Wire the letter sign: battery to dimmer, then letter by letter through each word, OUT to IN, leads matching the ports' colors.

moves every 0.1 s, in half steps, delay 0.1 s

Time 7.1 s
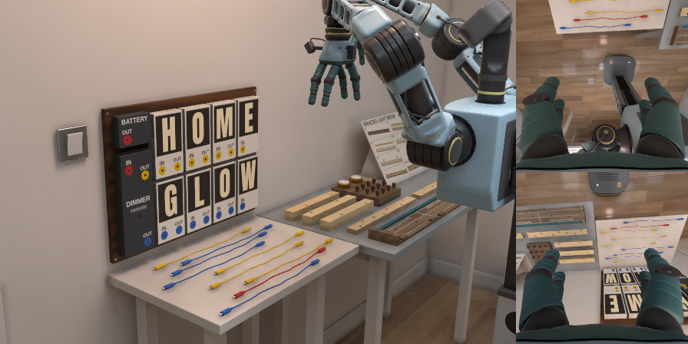C515 R569539697500600500433500426112t519434631i519566631m481566631r481434631e634521684 L544551610500600500567500574112t519566631i519434631m481434631r481566631e562519540

R504500499 L504498499
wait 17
Rt500501500i500499500m500499500r500501500 L504502499t500499500i500501500m500501500r500499500
R504510501t500512500i500488500m500488500r500512500 L504512499t500488500i500512500m500512500r500488500
R504520499 L504520501
R506520499t500511500i500489500m500489500r500511500 L504518501t500489500i500511500m500511500r500489500
Rt500510499i500490499m500490499r500510499 Lt500489500i500511500m500511500r500489500
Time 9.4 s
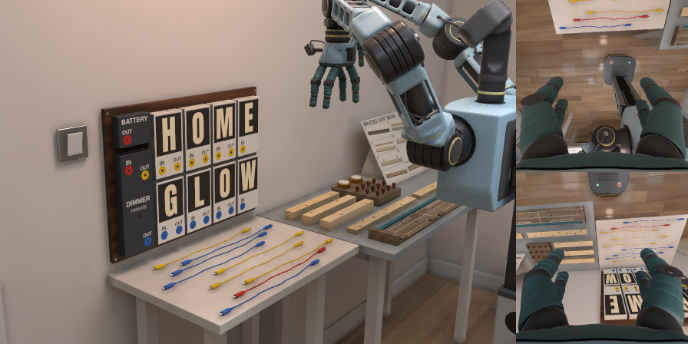C515 R569541697500600500433500426095t519445631i519556632m481556632r481444632e636520686 L544554610500600500567500574096t519555631i519444631m481444631r481556631e562520539

Rt500511498i500490499m500490499r500510499 L504502499t500489498i500511500m500511500r500489500
Rt500511494i500489496m500489496r500511496 Lt500489494i500511496m500511496r500489496
Rt500514486i500488489m500488489r500512489 Lt500488486i500511490m500511490r500489490
Rt500516483i500483483m500483483r500517483 Lt500484483i500514485m500514485r500486485
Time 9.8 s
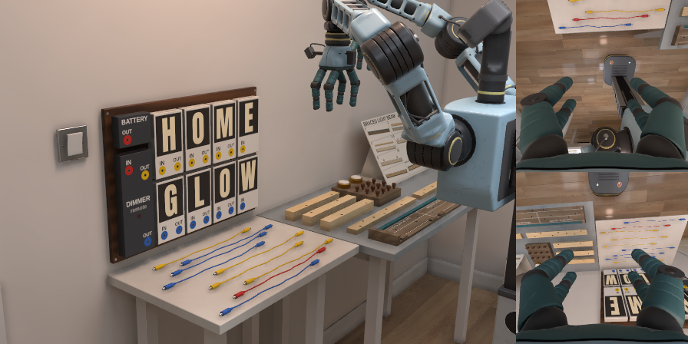C515 R569542697500600500433500426071t519458628i519544630m481544630r481456630e637520686 L544554610500600500567500574071t519543628i519456630m481456630r481544630e562520539

Rt500513486i500485484m500485484r500515484 Lt500486486i500515484m500515484r500485484
Rt500510490i500488487m500488487r500512487 Lt500490490i500512487m500512487r500488487
R506498501t500508494i500492491m500492491r500508491 L506498501t500491494i500509490m500509490r500491490
Rt500509497i500492495m500492495r500508495 Lt500492497i500508494m500508494r500492494
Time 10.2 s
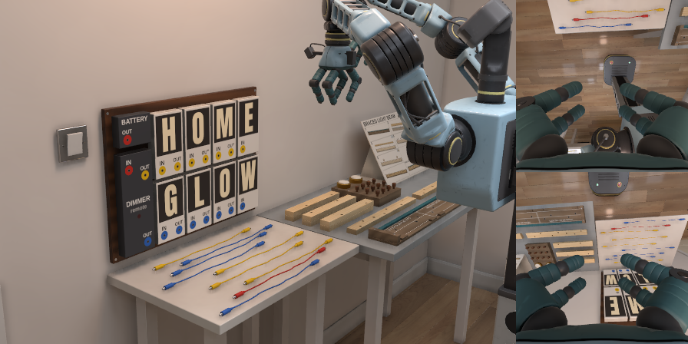C515 R569542697500600500433500426037t519474611i519528613m481528613r481472613e637520686 L544554610500600500567500574039t519526611i519471614m481471614r481529614e562520539

Rt500508499i500491498m500491498r500509498 Lt500492499i500508497m500508497r500492497
R506500499i500497499m500497499r500503499 Li500509499m500509499r500491499
Ri500495500m500495500r500505500 Lt500494497i500506496m500506496r500494496
Rt500503498i500495497m500495497r500505497 Lt500499500i500504500m500504500r500496500
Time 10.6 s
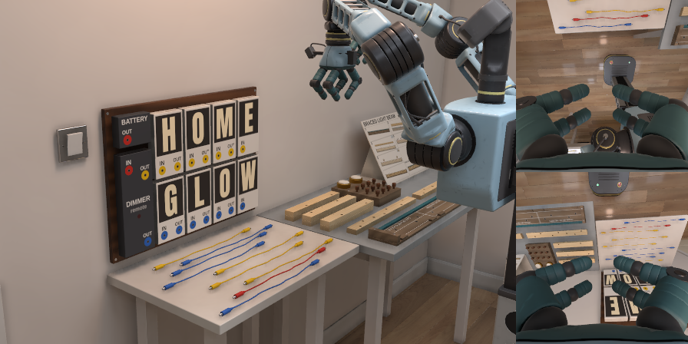C515 R569542697500600500433500426022t519482609i519520609m481520609r481480609e638520686 L545554611500600500567500574021t519518609i519480610m481480610r481520610e562520539

Rt500501500i500497500m500497500r500503500 Lt500495497i500507496m500507496r500493496
R504500499 Lt500501501i500501501m500501501r500499501
R497506496497496505500t500499501
R484516488489490510500
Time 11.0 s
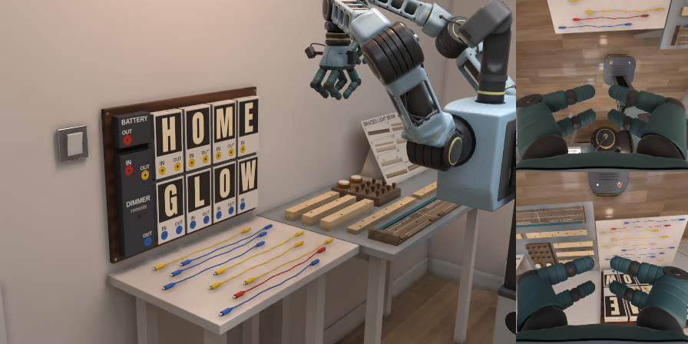C515 R569542697500600500433500426017t519484609i519517609m481517609r481483609e638520687 L545554611500600500567500574014t519515608i519485608m481485608r481515608e562520539

R470526478478482516500
R456536466467474525500
R444540450459470535500e506520540
R433536435448468544500e511524547
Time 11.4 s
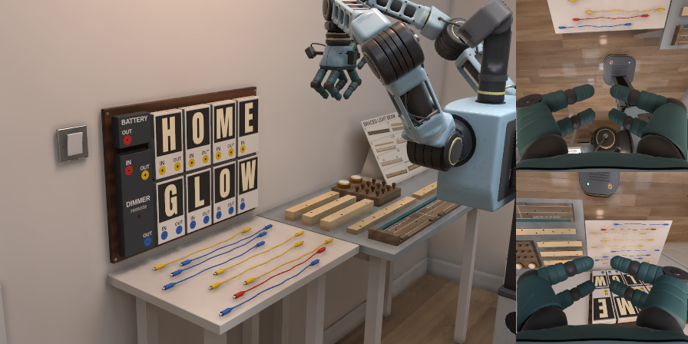C515 R563547693491599486443483419018t519483609i519517609m481517609r481483609e638522692 L545554610500600500567500574017t519517609i519484609m481484609r481516609e562520539

R429524420438468554500e515532554 L504498499
R427506408427472562500e518542564
R431480408420482569500e525550571
R437452419412494574500e532558576
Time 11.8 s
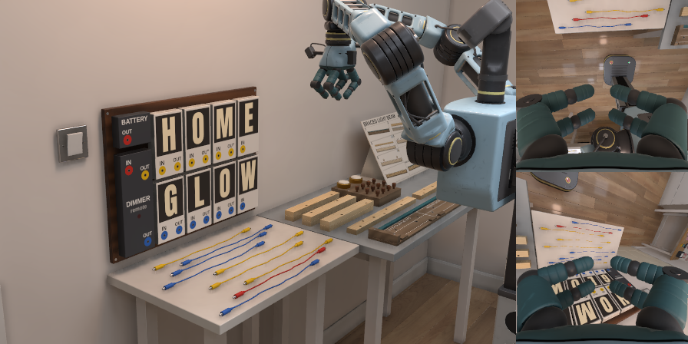C515 R549550678469580448470440426018t519483609i519517609m481517609r481483609e641528701 L545554610500600500567500574017t519517609i519484609m481484609r481517609e562520539

R446424442406510575500e541566579
R456406476404528572500e546574578
R467400521404546561500e554580575
R480414566406564547500e561584569
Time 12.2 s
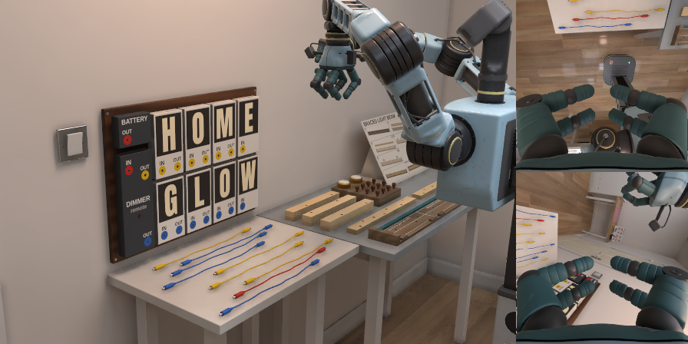C515 R539536667441524423501405470018t519483609i519517609m481517609r481483609e648539714 L545554611500600500567500574017t519517609i519483609m481484609r481517609e562520539

R492446606413576528500e568586562
R506492633422584506500e575590555
R524546644432586482500e578588545
R547600636445582458500e586586535
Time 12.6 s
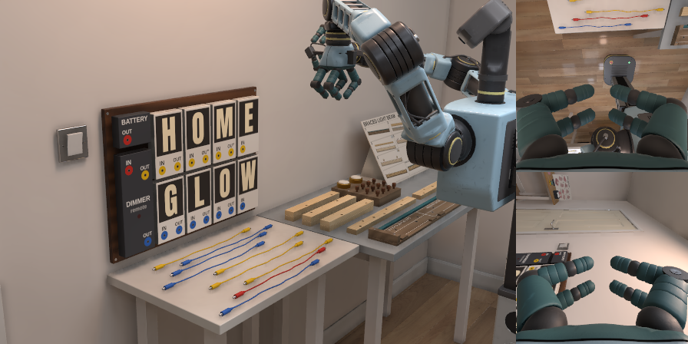C515 R536527686412481456513402516018t519483609i519517609m481517609r481483609e661553724 L545554611500600500567500574017t519517609i519483609m481484609r481517609e562520539

R574646614458574438500e591580524
R600684586469564420500e591568514
R629706559477552406500e592554504
R654712543482544398500e590538496
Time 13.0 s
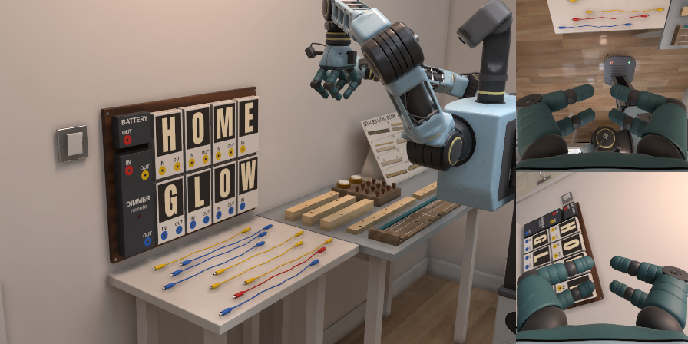C515 R548553707401510500490408539018t519483609i519517609m481517609r481483609e677566727 L545554611500600500567500574017t519517609i519483609m481484609r481517609e562520539

R677704533481536390500e588524490
R696684526479532388500e581512485
R706656512475526391500e572506483
R708626498476520396500e564506482
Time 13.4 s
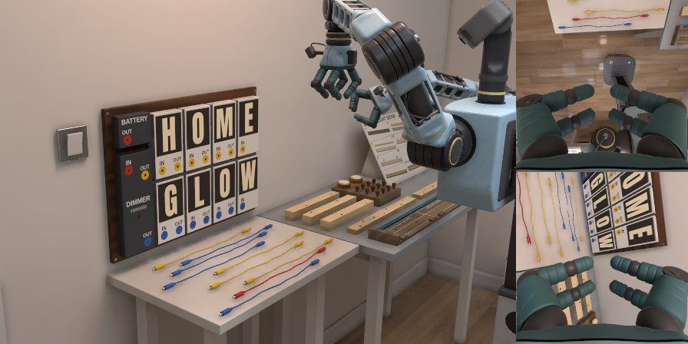C515 R579588713427566515450433555018t519483609i519517609m481517609r481483609e692569724 L545554611500600500567500574017t519517609i519483609m481484609r481517609e562520539

R700596485477514406500
R684568475479510416500
R661544471480504426500
R635526471482502438500
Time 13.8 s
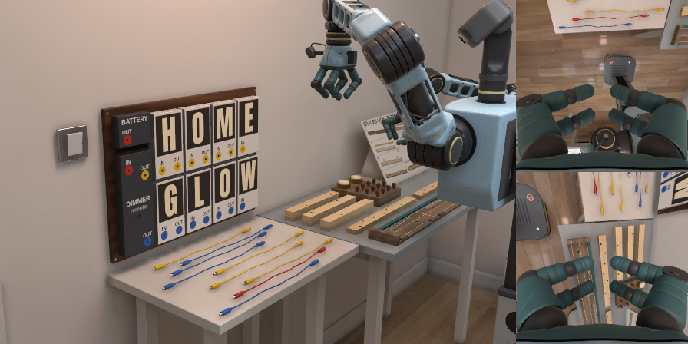C515 R613605711471595509430473566018t519483609i519517609m481517609r481483609e703570721 L545554611500600500567500574017t519517609i519483609m481484609r481517609e562520539

R605514476484500452500
R574506482489500465500
R543502489493500479500
R521500495
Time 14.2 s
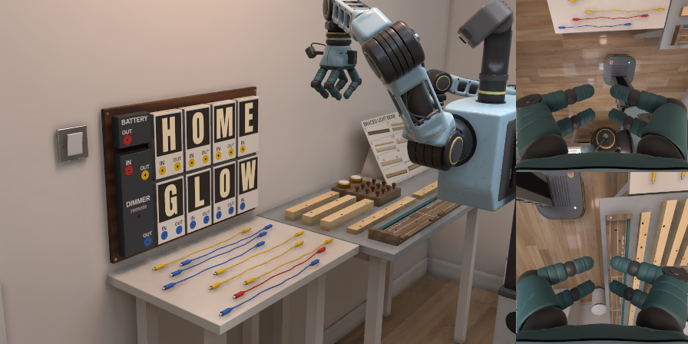C515 R631608707497600501426497567018t519483609i519517609m481517609r481483609e706570719 L545554611500600500567500574017t519517609i519483609m481484609r481517609e562520539

R508500497
R502500498500500498500
hold
hold
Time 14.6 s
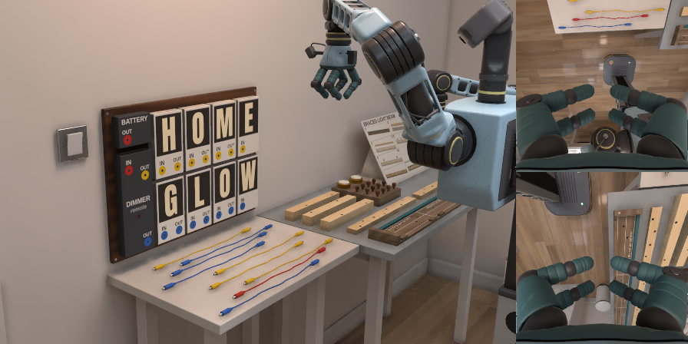C515 R632608707500600500426500567018t519483609i519517609m481517609r481483609e706570719 L545554611500600500567500574017t519517609i519483609m481484609r481517609e562520539

hold
hold
R499498496
hold
hold
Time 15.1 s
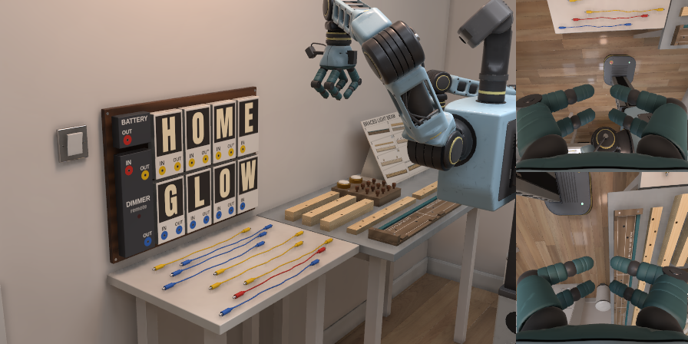C515 R632608707500600500426500567018t519483609i519517609m481517609r481483609e706570719 L545554611500600500567500574017t519517609i519483609m481484609r481517609e562520539

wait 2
L502500500502498500500
L505502503509494495500
L510504511519488489500e500512484
L515504520531480479500e502518473
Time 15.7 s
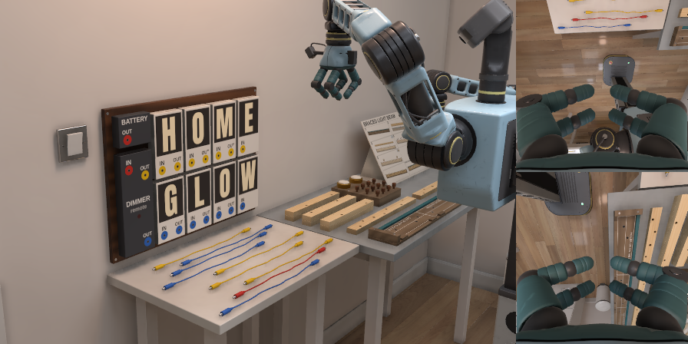C515 R632608707500600500426500567018t519483609i519517609m481517609r481483609e705570719 L545554612502600503565497576017t519517609i519483609m481484609r481517609e561521538

L519500533546472469500e502526463
L525490545558462457500e499538452
L527474557568452443500e496550446
L527452567576444428500e491562441
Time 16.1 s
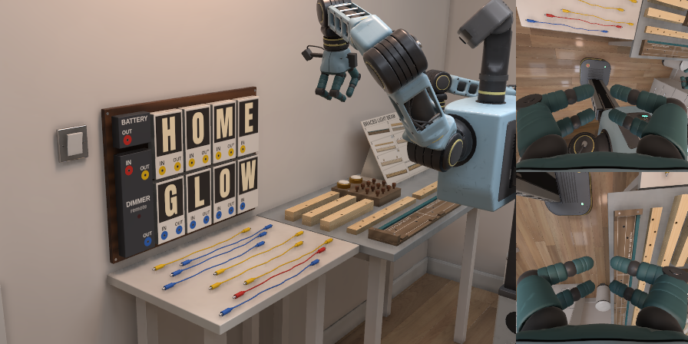C515 R632608707500600500426500567018t519483609i519517609m481517609r481483609e705570719 L549554619518593531547464580017t519517609i519483609m481483609r481517609e562526530

L519426570583438408500e487576441
L506398568586434388500e481588442
L485376557582432366500e474600449
L458366545577436344500e466610461
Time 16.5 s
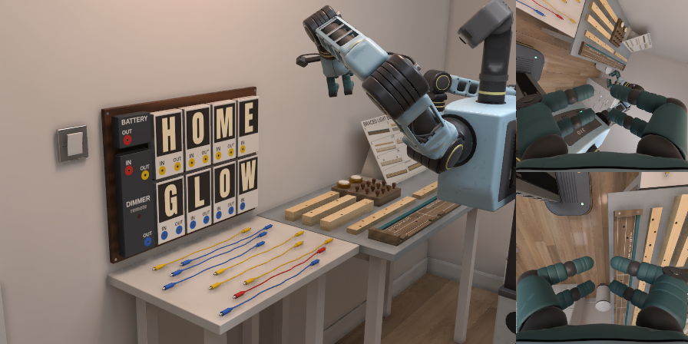C515 R632608707500600500426500567018t519483609i519517609m481517609r481483609e705570719 L552540632537549579485419557017t519517609i519483609m481483609r481517609e559540521

L430376533568446325500e458614476
L407408529555456309500e451612496
L394458535537468298500e442610515
L401520554518482289500e435602534
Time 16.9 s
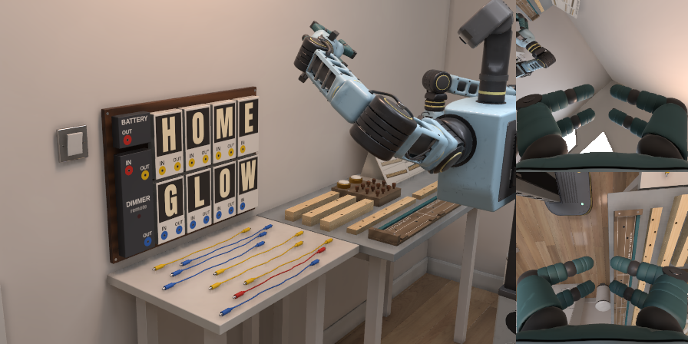C515 R632608707500600500426500567018t519483609i519517609m481517609r481483609e705570719 L539518638521479595406468513017t519517609i519483609m481483609r481517609e552558518

L434584581496492290500e430592555
L488648605470502294500
L558686612447514302500
L618700605432522308500e428554612
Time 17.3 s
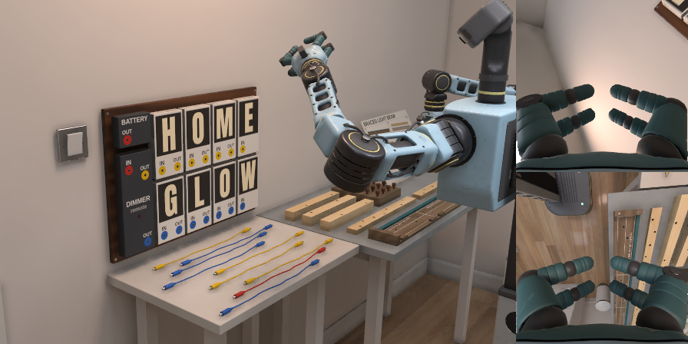C515 R632608707500600500426500567018t519483609i519517609m481517609r481483609e705570719 L528533652484480597439579507017t519517609i519483609m481483609r481517609e539574531

L653706586415518319500e437508617
L666704555401504343500e445486628
L669698516385492374500e453488641
L662682475378484408500e463492641
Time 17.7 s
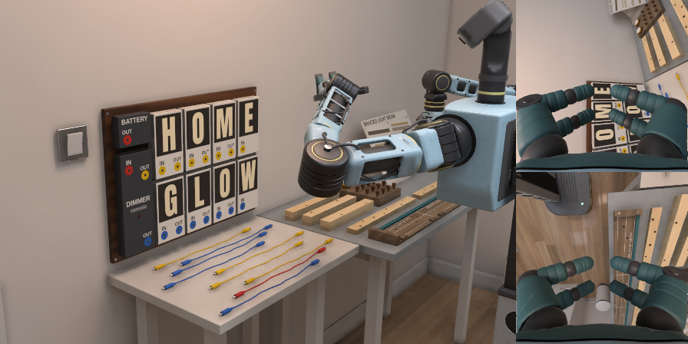C515 R632608707500600500426500567018t519483609i519517609m481517609r481483609e705570719 L552570667501538592536586464017t519517609i519483609m481483609r481517609e529576551

L645656441379480438500
L618628415385478465500
L590598403397478488500
L564572401410478506500
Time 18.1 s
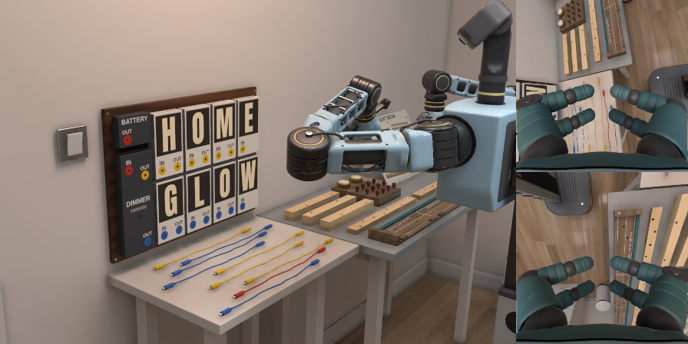C515 R632608707500600500426500567018t519483609i519517609m481517609r481483609e705570719 L577598657516586549566527430017t519517609i519483609m481483609r481517609e526574573

L541550411426482516500
L523532426440486519500
L511518444456488519500e511490555
L504510461472492514500
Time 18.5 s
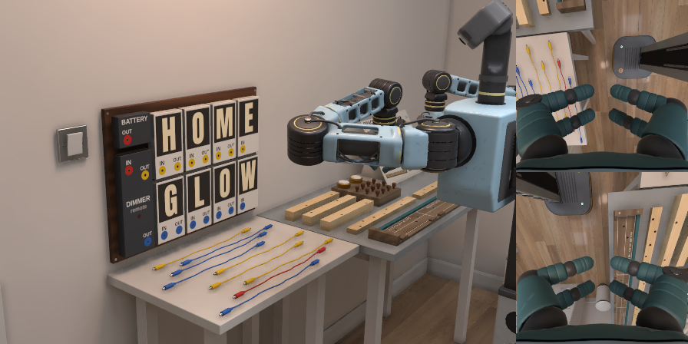C515 R632608707500600500426500567018t519483609i519517609m481517609r481483609e705570719 L584607641506599509573502431017t519517609i519483609m481483609r481517609e527570586

L501504478485496510500
hold
hold
hold
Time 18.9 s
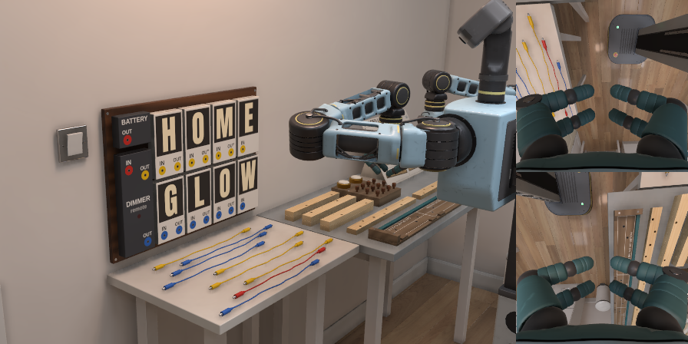C515 R632608707500600500426500567018t519483609i519517609m481517609r481483609e706570719 L584608637500600500574500433017t519517609i519483609m481483609r481517609e528570588

hold
hold
hold
L499500496
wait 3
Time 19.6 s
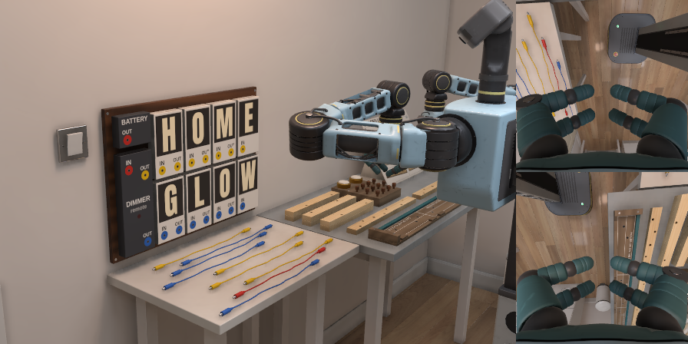C515 R632608707500600500426500567018t519483609i519517609m481517609r481483609e706570719 L584608637500600500574500433017t519517609i519483609m481483609r481517609e528570588

hold
B504505501
B510512501
B517520502
B523528503
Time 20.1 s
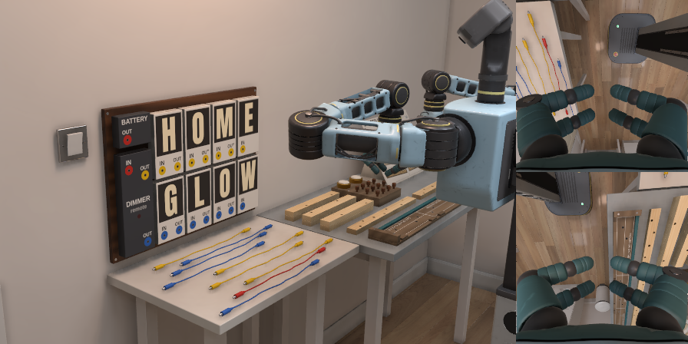C515 R629608707499600500426500567018t519483609i519517609m481517609r481483609e699570719 L581608637499600500574501433017t519517609i519483609m481483609r481517609e522570586

L491500495 B528535504
B533540505
B537544505
R502500498 B540548505
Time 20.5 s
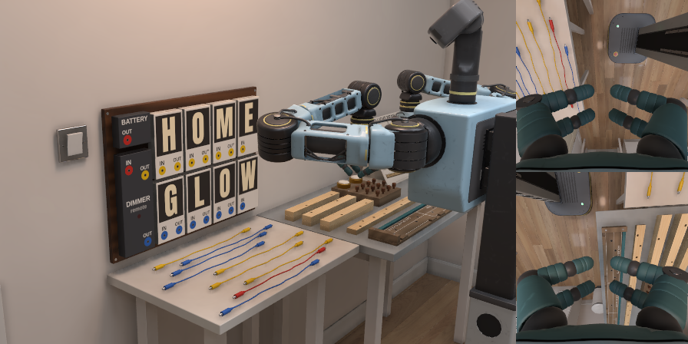C515 R606608703500600500425500566018t519483609i519517609m481517609r481483609e675570716 L559608632500600500575500434017t519517609i519483609m481483609r481517609e500570581

B541551505
B542552506
B542551506
B541549506
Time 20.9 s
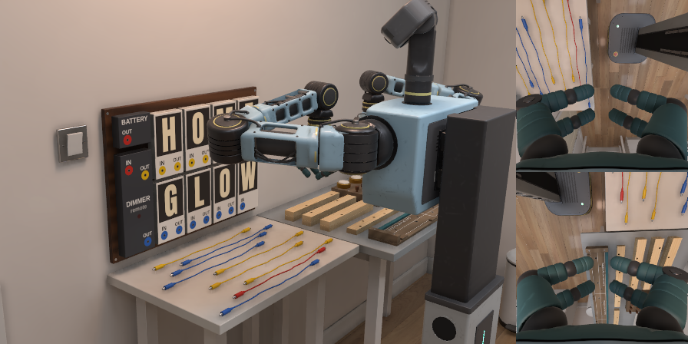C515 R575608698500600500424500565018t519483609i519517609m481517609r481483609e645570712 L529608626500600500576500436017t519517609i519483609m481483609r481517609e472570575

B539547505
B535543505
B531538504
L504500497500500500500 B526532504
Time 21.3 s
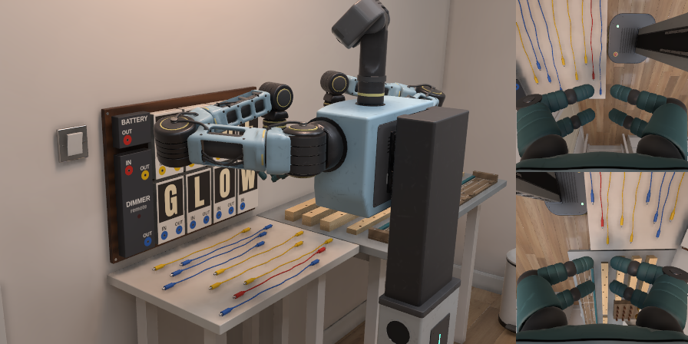C515 R548608693500600500423500563018t519483609i519517609m481517609r481483609e619570708 L503608620500600500578500437017t519517609i519483609m481483609r481517609e448570568

L506498499 B521525503
B515517502
B508510501
hold
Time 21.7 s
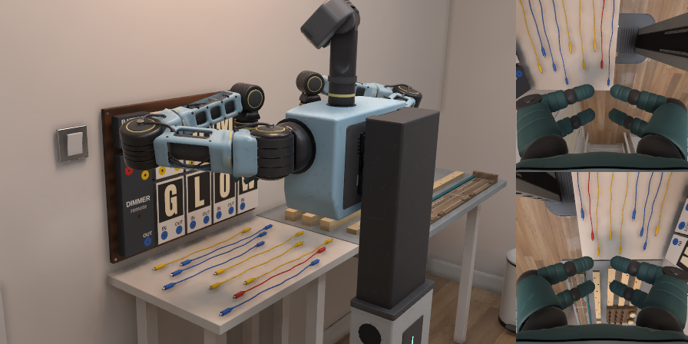C515 R534608690500600500422500563018t519483609i519517609m481517609r481483609e607570706 L490608617500600500578500437017t519517609i519483609m481483609r481517609e437570565

hold
hold
hold
hold
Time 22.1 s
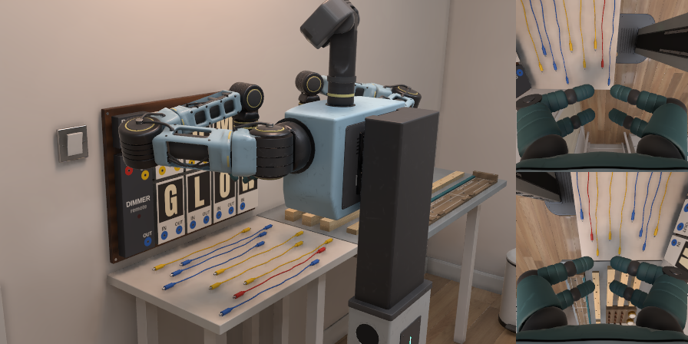C515 R535608690500600500422500563018t519483609i519517609m481517609r481483609e607570706 L491608617500600500578500437017t519517609i519483609m481483609r481517609e438570565

hold
L499500496
hold
hold
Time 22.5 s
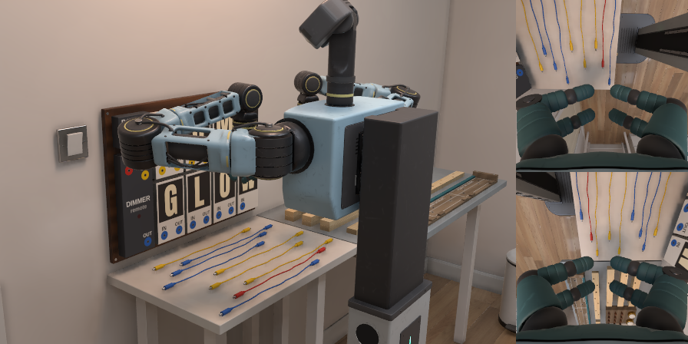C515 R534608690500600500422500563018t519483609i519517609m481517609r481483609e607570706 L490608617500600500578500437017t519517609i519483609m481483609r481517609e437570565

hold
hold
hold
R502508498e498510500 L502508498e500510500
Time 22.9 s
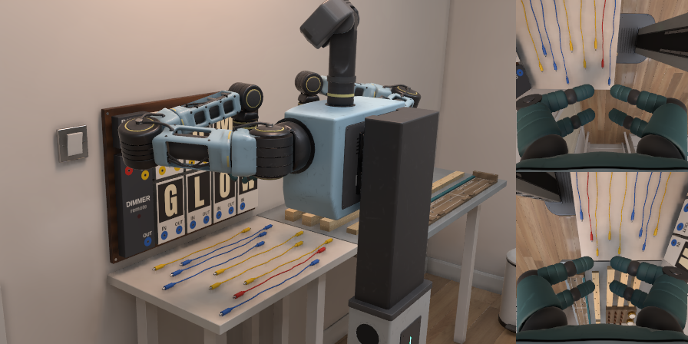C515 R534608690500600500422500563018t519483609i519517609m481517609r481483609e607570706 L490608617500600500578500437017t519517609i519483609m481483609r481517609e437570565

R502524498e498526500 L502524498e500526500
R502542498e498544500 L502544498e500544500
R500554498e498554500 L500556498e500556498
R500560498e498558500 L499560496e500560498
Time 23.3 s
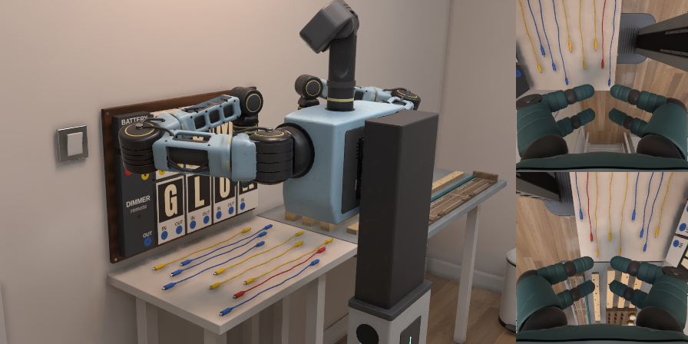C515 R535613690500600500422500563018t519483609i519517609m481517609r481483609e607576706 L490613617500600500578500437017t519517609i519483609m481483609r481517609e437576565

R499554496e498558500 L499554496e500556500
R501538496e498544500 L501540496e500544500
hold
R502506498 L502506498
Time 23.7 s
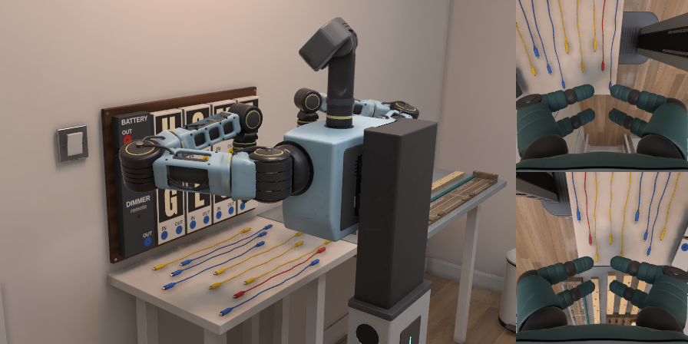C515 R534622690500600500422500563018t519483609i519517609m481517609r481483609e607584706 L490622617500600500578500437017t519517609i519483609m481483609r481517609e437584565

hold
hold
hold
R498524500 L500524498
R498552502 L500548498
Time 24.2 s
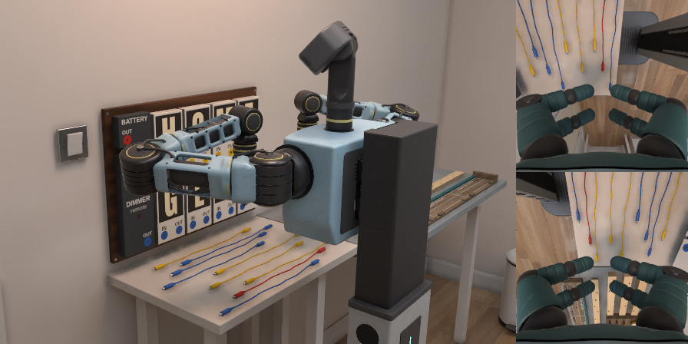C515 R535622690500600500422500563018t519483609i519517609m481517609r481483609e607584706 L490622617500600500578500437017t519517609i519483609m481483609r481517609e437585565

R497584507 L502576498
R497604509 L502594498
R497618507 L502610498
R501624504 L502618498
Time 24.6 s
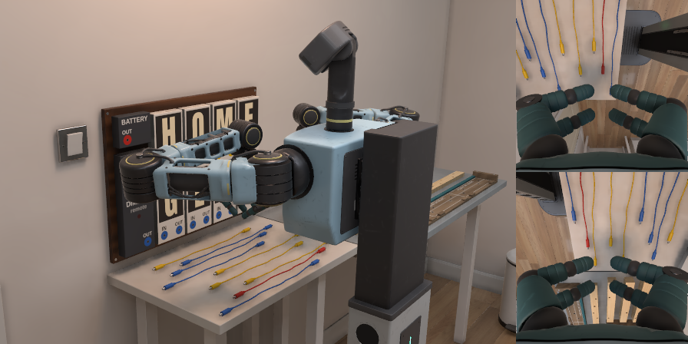C515 R534637692500600499422501563018t519483609i519517609m481517609r481483609e609587705 L490636618500600500578500438017t519517609i519483609m481483609r481517609e437593564

R511624494 L502622498
R522620482 L502622498
R534614468 L502620498e511550490
R540608459 L502616498e511546492
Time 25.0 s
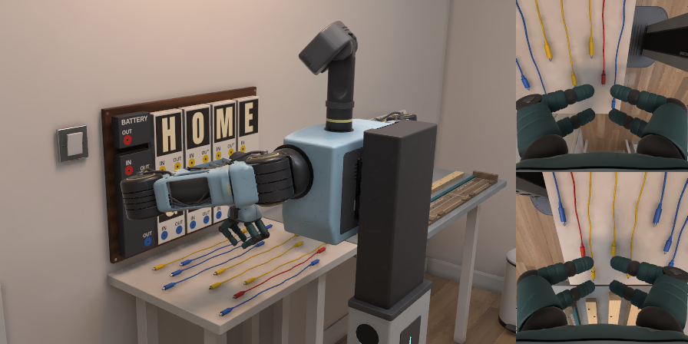C515 R536659691501600499422501563018t519483609i519517609m481517609r481483609e610591705 L490657618500600499578499438017t519517609i519483609m481483609r481517609e439603562

R544598457 L502608498e511542494
R540582459 L502594498
R528552471 L502560498
R514526486 L500530498
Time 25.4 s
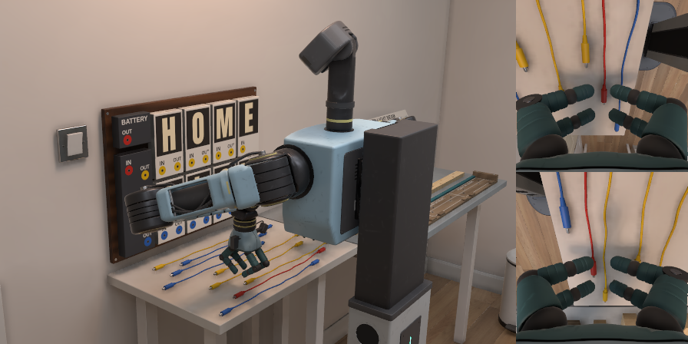C515 R543675684500600500422500563018t519483609i519517609m481517609r481483609e611593704 L491675618500600499578500437017t519517609i519483609m481483609r481517609e441609561

hold
hold
R500498498
hold
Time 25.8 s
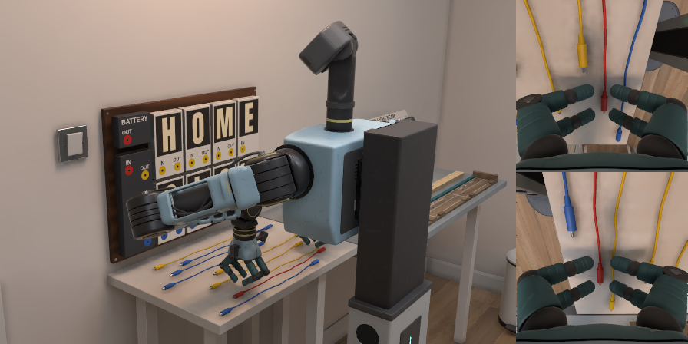C515 R544677683500600500422500563018t519483609i519517609m481517609r481483609e612593703 L491677618500600500578500437017t519517609i519483609m481483609r481517609e441610561

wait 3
R500498498
hold
hold
R503510495 L505508495
R505522493502500500500 L507520493500502500500
R505528495 L507526493
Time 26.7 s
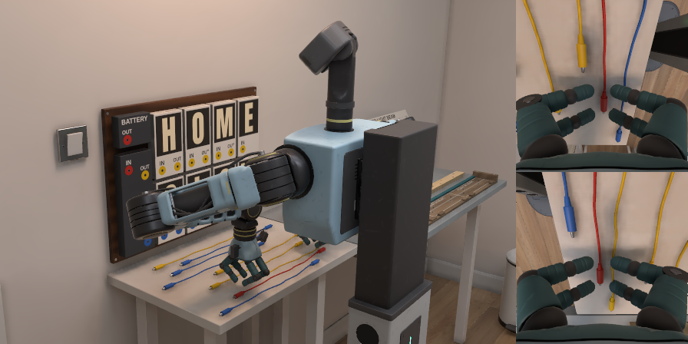C515 R544679683500600500422500563018t519483609i519517609m481517609r481483609e611594704 L491679618500600500578500437017t519517609i519483609m481483609r481517609e441610561

R503528495 L503528495
R502528498 L502530498
R502528498 L500530498
R502524498 L500524498
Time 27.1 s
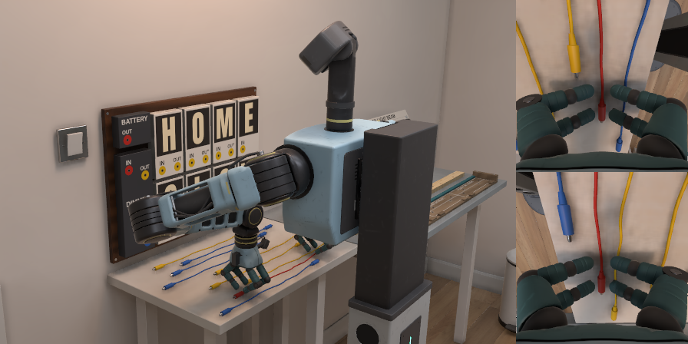C515 R544684683500600500422500563018t519483609i519517609m481517609r481483609e610596704 L491684617500600500577500437017t519517609i519483609m481483609r481517609e442613561

R502516498 L502516498
R500508498 L502508498
hold
hold
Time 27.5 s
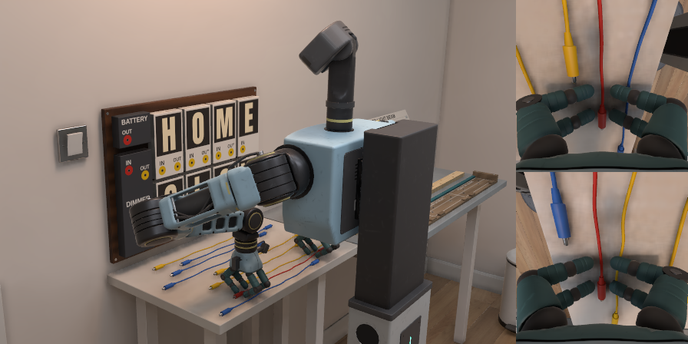C515 R544686683500600501422500563018t519483609i519517609m481517609r481483609e609597704 L492686617500600500577500437017t519517609i519483609m481483609r481517609e443614561

hold
R500508498 L500508498t500501501i500499501m500499501r500501501
R500510498t500505500i500495500m500495500r500505500 L500510498t500496501i500504501m500504501r500496501
R502512498 L500512498
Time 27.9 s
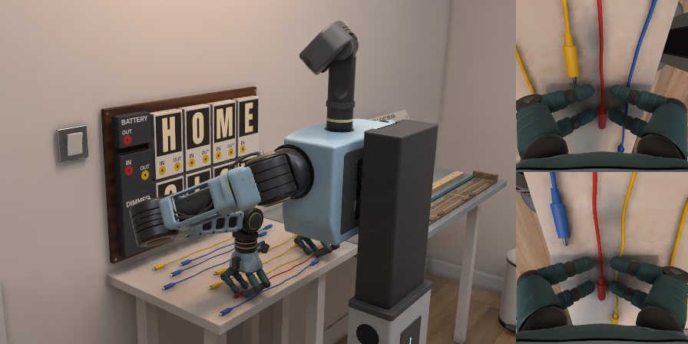C515 R544686683500600501422499563016t519484609i519517609m481517609r481483609e609597704 L492686617500600500577500437016t519516609i519484608m481484608r481516608e443614561

Lt500496501i500504501m500504501r500496501
R502510498t500504501i500496501m500502501r500504501 Lt500496501i500504501m500504501r500496501
Rt500504501i500496501r500504501 Lt500496501i500504501m500499501r500501501
Rt500504501i500496501r500504501 L500510498t500496501i500504501
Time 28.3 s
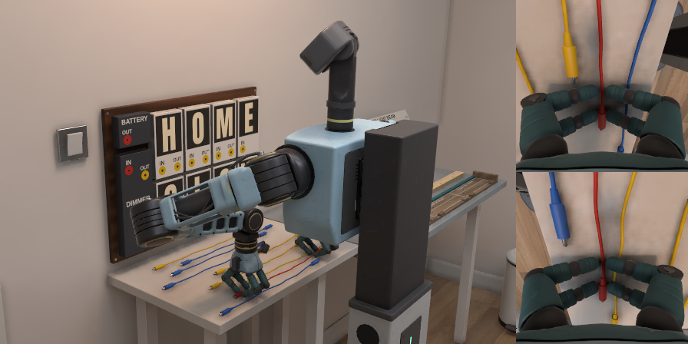C515 R544686683500600501422499563004t519490608i519511608m481515608r481489608e609597704 L492686617500600500577500437005t519510608i519489608m481488608r481512608e443614561

Rt500504501i500496501r500499501 Lt500496501i500504501
Rt500504501i500496501 Lt500496501i500504501
Rt500504501i500496501 Lt500496501i500504501
Rt500504501 Lt500496501
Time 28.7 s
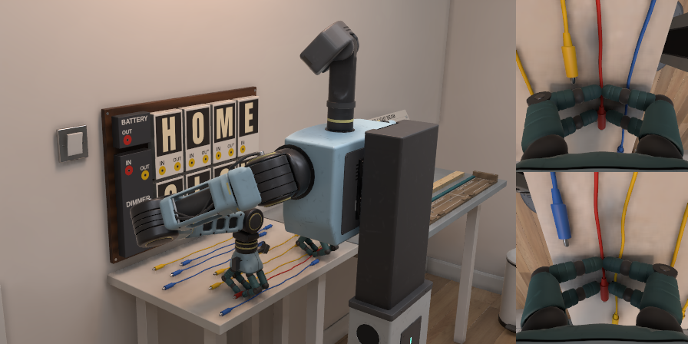C515 R544686683500600501422499563000t519494608i519508608m481516607r481490608e609597704 L492686617500600500577500437000t519506608i519492608m481487608r481513608e443614561

Rt500502499i500496498m500496499r500505498 Lt500498499i500503498m500503499r500497499
Rt500508493i500487489m500486491r500514490 Lt500493493i500513490m500513491r500487491
Rt500513488i500480480m500479483r500521481 Lt500488488i500520481m500520482r500480482
Rt500514486i500479478m500479481r500520479 Lt500486487i500521479m500521480r500479480
